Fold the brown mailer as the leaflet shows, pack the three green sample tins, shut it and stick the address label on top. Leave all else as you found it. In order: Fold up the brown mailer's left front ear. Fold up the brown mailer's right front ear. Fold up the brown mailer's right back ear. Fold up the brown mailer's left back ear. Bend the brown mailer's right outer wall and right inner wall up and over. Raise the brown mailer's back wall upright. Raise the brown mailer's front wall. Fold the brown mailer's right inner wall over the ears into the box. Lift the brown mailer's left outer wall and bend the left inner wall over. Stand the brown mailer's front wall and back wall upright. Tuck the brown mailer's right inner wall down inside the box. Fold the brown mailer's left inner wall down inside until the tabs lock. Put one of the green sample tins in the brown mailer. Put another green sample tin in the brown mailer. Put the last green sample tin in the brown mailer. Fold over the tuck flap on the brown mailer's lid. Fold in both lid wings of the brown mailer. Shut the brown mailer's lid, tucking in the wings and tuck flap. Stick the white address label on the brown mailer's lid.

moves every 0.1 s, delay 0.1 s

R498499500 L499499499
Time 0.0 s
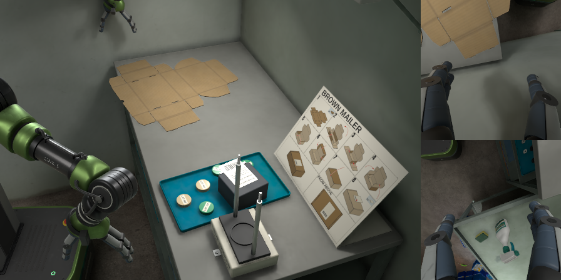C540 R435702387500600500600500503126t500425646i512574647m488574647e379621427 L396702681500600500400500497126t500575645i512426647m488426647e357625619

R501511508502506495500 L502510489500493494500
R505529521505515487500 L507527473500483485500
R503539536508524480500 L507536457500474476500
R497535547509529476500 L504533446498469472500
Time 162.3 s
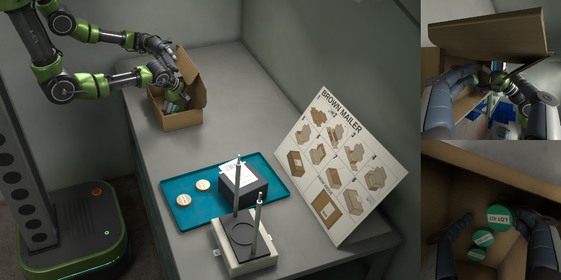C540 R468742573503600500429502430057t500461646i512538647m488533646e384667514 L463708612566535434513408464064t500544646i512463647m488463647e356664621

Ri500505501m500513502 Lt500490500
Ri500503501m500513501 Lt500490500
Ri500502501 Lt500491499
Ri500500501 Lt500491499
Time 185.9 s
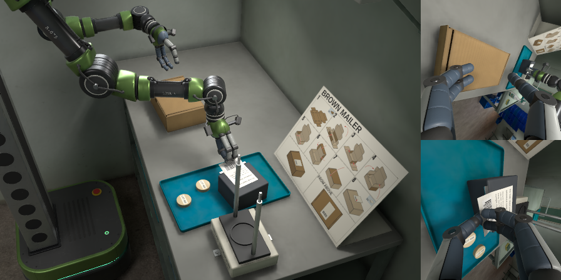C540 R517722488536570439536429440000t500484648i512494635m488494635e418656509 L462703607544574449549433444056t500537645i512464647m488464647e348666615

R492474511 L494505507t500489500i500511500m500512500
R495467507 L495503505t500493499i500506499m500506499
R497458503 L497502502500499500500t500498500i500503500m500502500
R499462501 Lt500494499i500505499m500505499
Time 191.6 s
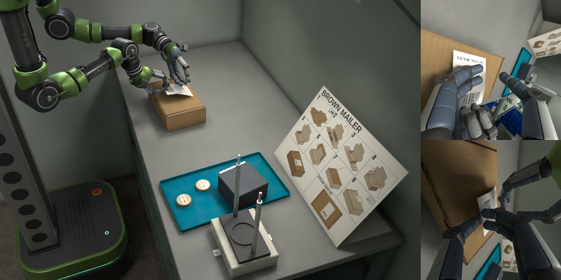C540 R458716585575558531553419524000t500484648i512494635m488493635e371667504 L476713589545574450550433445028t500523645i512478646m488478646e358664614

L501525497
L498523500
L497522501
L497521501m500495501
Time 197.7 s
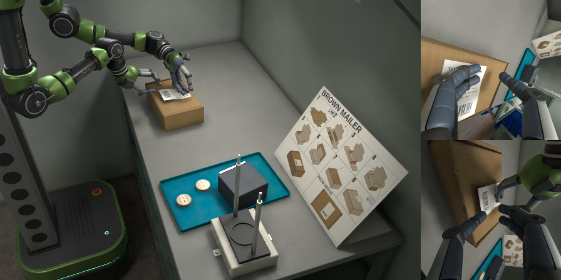C540 R446713580575558531553419524020t500484647i512521647m488521646e366666496 L478720587545574450549433445032t500523645i512474647m488473648e363662614

R507501484 L496499498i500486502m500492502
R513500471 L497491497i500486502m500492502
R517499461 L496484497i500488502m500494502
R520498457 L495480497i500492501m500498500
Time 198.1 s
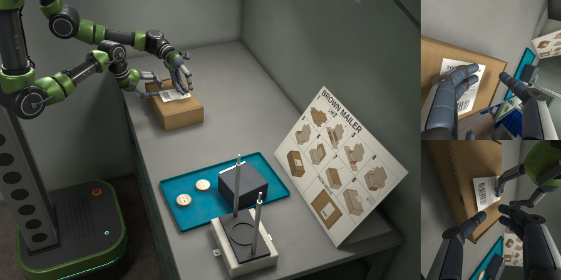C540 R449713574575559531553419524020t500484647i512521647m488521646e363666494 L478718587544575450550433445038t500523645i512468649m488468649e362663614

R522498456 L489484496i500505499m500508498
R525497456 L483491495i500513498m500510497
R527496457 L477499495i500514498m500509498
R529495458 L477504495i500510498
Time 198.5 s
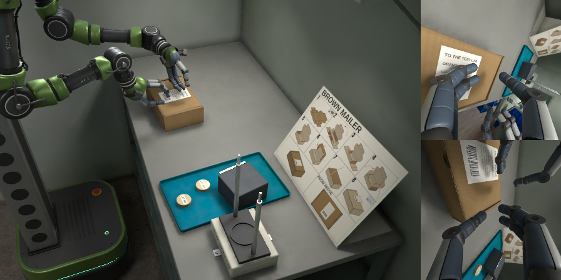C540 R457712559575559532553419524020t500484647i512521647m488521646e357665494 L474714586544574450550433445033t500523645i512471648m488475647e358664613

R530494460 L481512496
R529493462 L487518497
R526493466 L493522498
R521495471 L496522499
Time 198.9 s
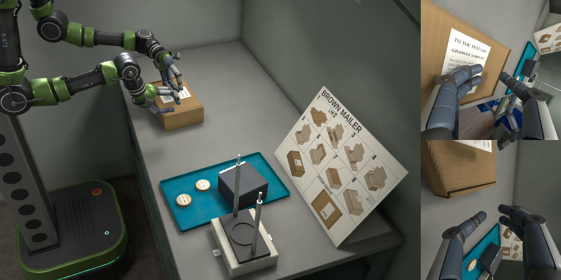C540 R468710545575558532553419524020t500484647i512521647m488521646e355665499 L468718584545574450550433445028t500523645i512478647m488478647e352665612

R513497482 L498515499
L498505500
L498498499i500496501
L499492499m500496500
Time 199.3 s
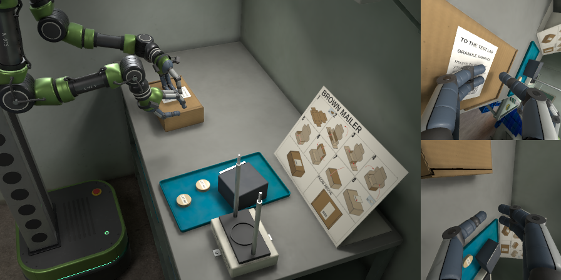C540 R472709539575558531553419524020t500484647i512521647m488521646e357666502 L467722584545574450550433445024t500523645i512482646m488481646e352665612

L498487499i500494501m500496500
L496485499i500497501m500498500
L490489496i500499500
L485495494i500501500m500501500
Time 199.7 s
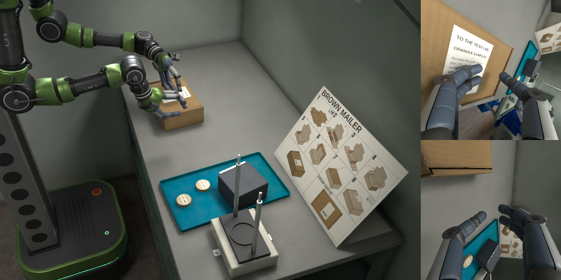C540 R472709539575558531553419524020t500484647i512521647m488521646e357666502 L467718584544574450550433445029t500523645i512477647m488477646e351666612

L480499492
L479501491
L483505492
L489509495
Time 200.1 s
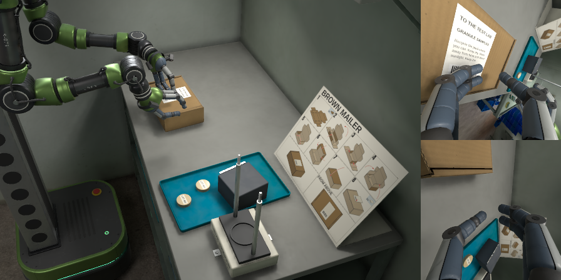C540 R472709539575558531553419524020t500484647i512521647m488521646e357666502 L461718581545574450550433445028t500523645i512478647m488478646e344667611

L495514498
L497515500
L499511500
L499504500
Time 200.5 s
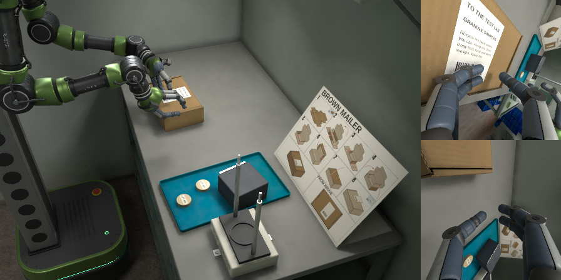C540 R472709540575558531553419524020t500484647i512521647m488521646e357666502 L459722580545574450550433445026t500523645i512480646m488479646e343667611

L499497499i500497501m500498501
L499492499i500496501m500497501
Li500495501
L499494500i500498500m500499500
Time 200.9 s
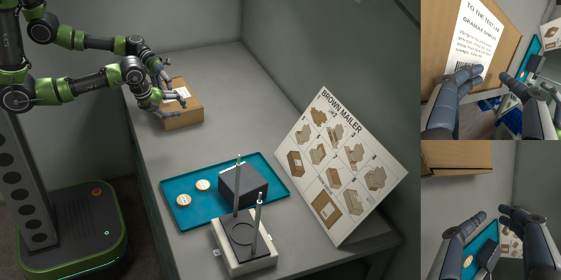C540 R472710540575558531553419524020t500484647i512521647m488521646e357666502 L459721580544574450550433445028t500523645i512479647m488478647e343667611

hold
Li500501500
hold
hold
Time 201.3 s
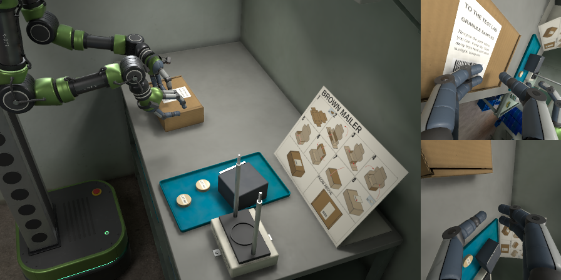C540 R472709540575558531553419524020t500484647i512521647m488521646e357666502 L459720580544574450550433445028t500523645i512478647m488478647e342667611

hold
R499499500
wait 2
R499499500t500498499i500496500m500496500 L502484496t500502500i500498500m500499500
Rt500489498i500505500m500504500 L503470495t500510500i500490500m500490500
Rt500481498i500513500m500513500 L500465501t500516500i500484500m500484500
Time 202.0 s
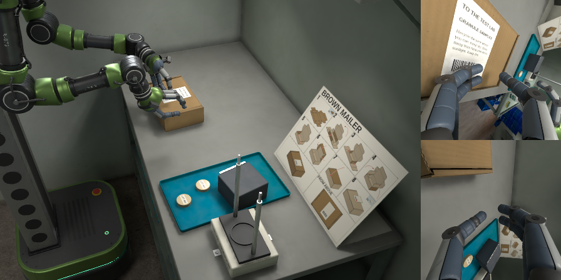C540 R472709540575558531553419524020t500483647i512520647m488520646e357666502 L459717580544574450550433445030t500524646i512477647m488477647e342667611

Rt500480499i500518500m500518500 L493469512m500486500
L486472527
Rt500493500 L481472538
R498499500 L478471545
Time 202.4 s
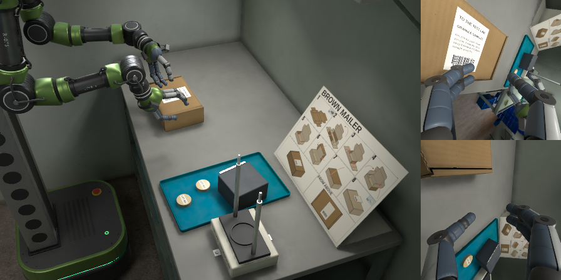C540 R472709539575558531553419524056t500463646i512536647m488536646e357666502 L457706585545574450550433445059t500538646i512463647m488463647e339667610

L477471548
L476471549
L477472546
L484480532
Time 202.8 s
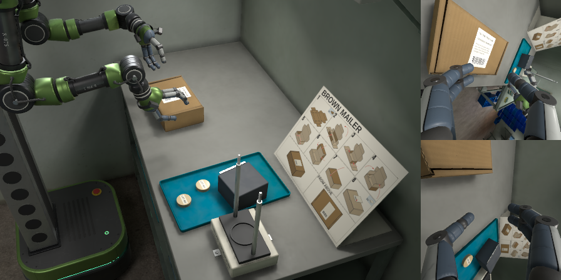C540 R472709540575558531553419524059t500461646i512538647m488538646e357666502 L449697601545574450550433445060t500539645i512462647m488462647e334667610

L491490516
hold
hold
hold
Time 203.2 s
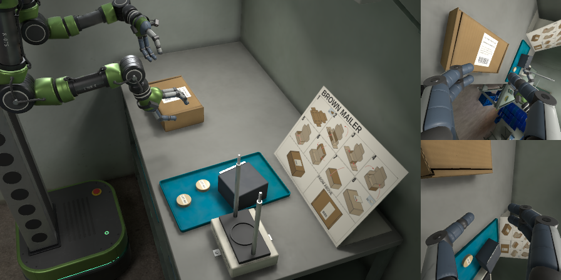C540 R472709540575558531553419524059t500461646i512538647m488538646e357666502 L446693607545574450550433445060t500539645i512462647m488462647e334667610

hold
hold
hold
hold
